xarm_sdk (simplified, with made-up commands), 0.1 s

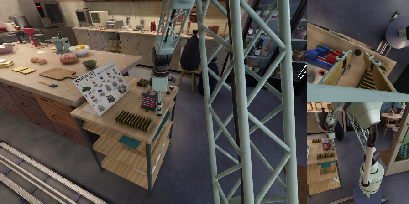R 693 -41 920, 1 0 -100, -92 40 -1, 52. Base. Head -16 37. Camera 63 186 1465, 77 -23 -60, -28 -96 0
arm.set_servo_cartesian([692.8, -40.9, 919.5, -179.7, 0.0, -113.6])
arm.set_gripper_position(251)
base.move(0.0, 0.0, 0.0)
head.move(-16.4, 36.8)

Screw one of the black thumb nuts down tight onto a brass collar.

arm.set_servo_cartesian([692.9, -41.0, 915.8, -179.6, 0.0, -113.8])
arm.set_gripper_position(250)
head.move(-16.3, 36.9)
